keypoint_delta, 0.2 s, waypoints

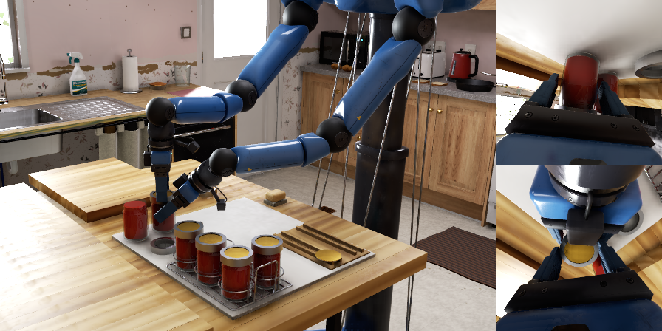R -223 552 1498, 0 100 0, 7 0 -100, 69. L -218 606 1497, -72 68 15, -20 0 -98, 76. Base. Camera 669, 0 30 95, 100 -1 0

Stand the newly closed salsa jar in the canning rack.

R500501500507501491492501509 L497499500507501524497502475 B500500500
